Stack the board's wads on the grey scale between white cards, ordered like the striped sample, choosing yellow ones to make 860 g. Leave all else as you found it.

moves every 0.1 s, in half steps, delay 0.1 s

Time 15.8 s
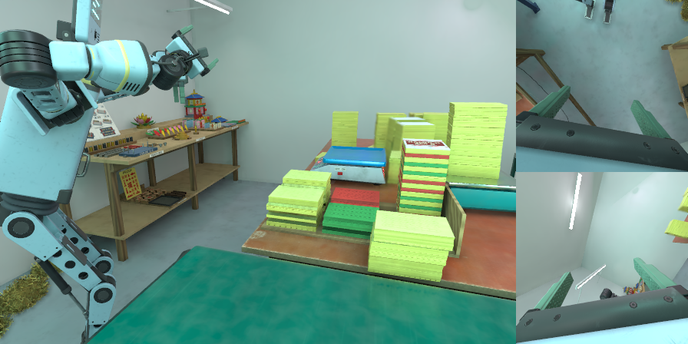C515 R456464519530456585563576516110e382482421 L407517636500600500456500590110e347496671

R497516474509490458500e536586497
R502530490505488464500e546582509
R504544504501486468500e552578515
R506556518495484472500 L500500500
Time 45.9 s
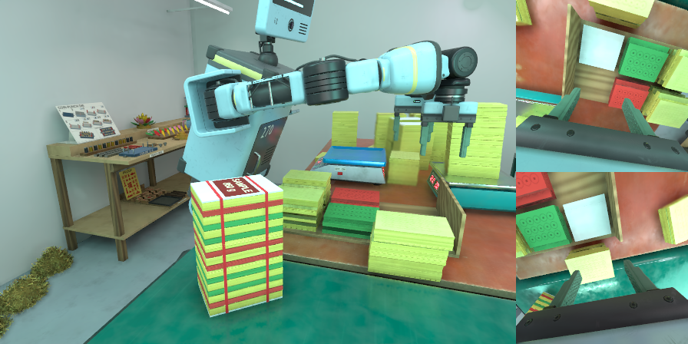C515 R613541444499600497594500466077e538496439 L614539487502600504406500534076e594492560

hold
hold
hold
hold
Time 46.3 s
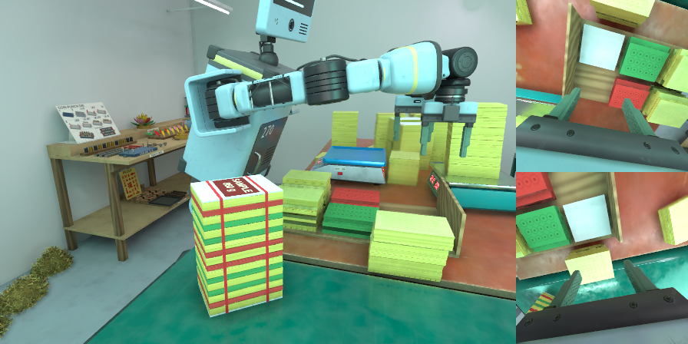C515 R614541444499600497594500466077e538496439 L614539488501600504406500534076e594492560

R498528498 L498528500
R496556496 L496556498
R496578496 L498576498
R500580498 L500580498
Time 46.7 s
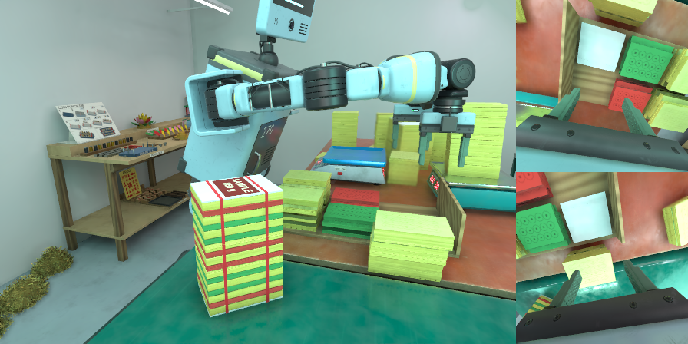C515 R613547444499600497594500466077e538499437 L614545488501600504406500534076e595495560

R500586498 L498584500
R500584500 L498582500
R498576500 L500574500500502500500
R498562498 L500564500
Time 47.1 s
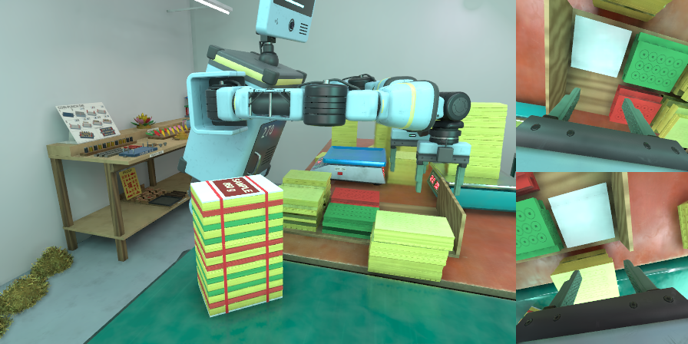C515 R613568444499600497594500466077e538508436 L614565487501600504406500534076e597504560

R500536498 L500536500
hold
L500498500
L500500500
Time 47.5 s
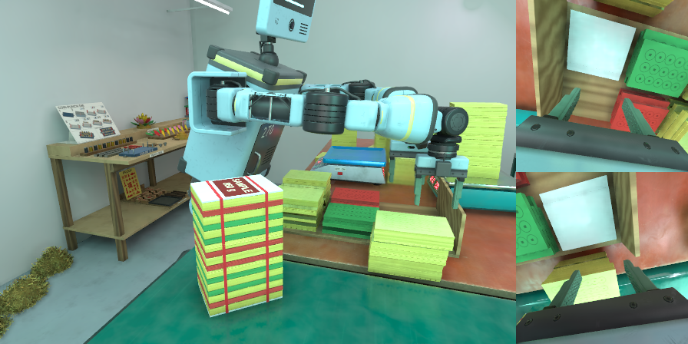C515 R613574443499600497594500466077e538512436 L614571487501600504406500534076e597509560

hold
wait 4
R498500500
hold
hold
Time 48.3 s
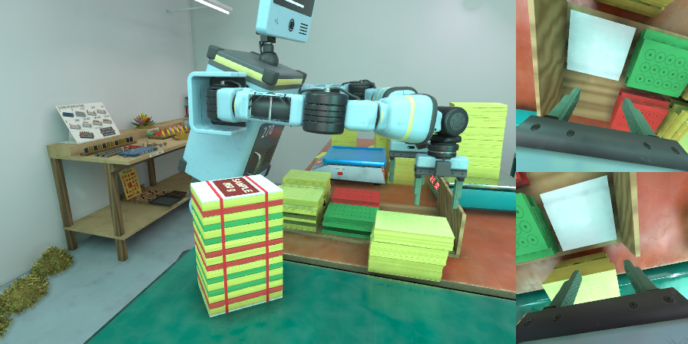C515 R613574443499600497594500466077e538512436 L614572487501600504406500534076e596509560

hold
R511520534 L511516530498500500500
R523542566 L523532558
R526564579502500500500 L527550569498500502500
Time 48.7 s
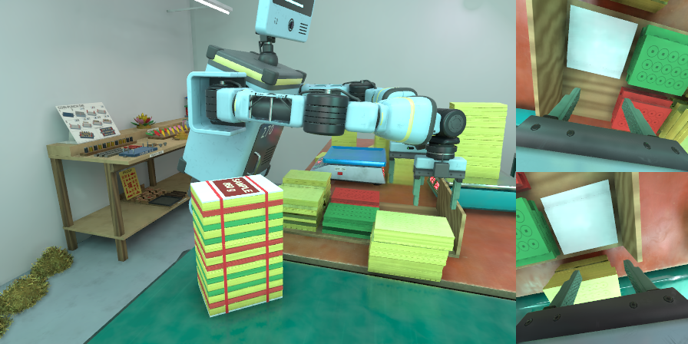C515 R614577448499600497594500466077e539513437 L615574491502600503406501534076e598509563

R523572566502502498500 L523562556498500502500
R509586538 L511576530
R502586510 L502582508
R500570498 L498570500
